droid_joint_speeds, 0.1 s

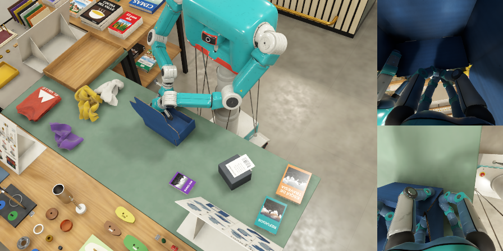R joints 24 25 -55 108 17 -88 -74, 379 -118 30, 34 3 -94, -71 66 -24, 17, tips 0 -24 122, 5 0 117, 0 6 117, -14 0 118. L joints 35 -5 -34 69 39 -62 -92, 466 -113 85, 18 -64 -74, 71 61 -35, 0, tips 0 3 121, 6 0 121, 0 -5 123, -6 0 123. Torso joints 544. Base. Camera 994 894 1501, -34 -46 -82, -72 69 -8

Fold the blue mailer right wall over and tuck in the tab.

[0.00, 0.00, 0.00, 0.00, 0.00, 0.00, 0.00, 0.98, 0.000, 0.000, 0.000, 0.000, 0.000, 0.000, 0.000, 0.000, 0.000, 0.000, 0.000, 0.000, 0.01, -0.01, 0.00, -0.04, 0.01, 0.02, -0.02, 1.00, 0.000, 0.000, 0.000, 0.000, 0.000, 0.000, 0.000, 0.000, 0.000, 0.000, 0.000, 0.000, 0.000, 0.000, 0.000, 0.00]
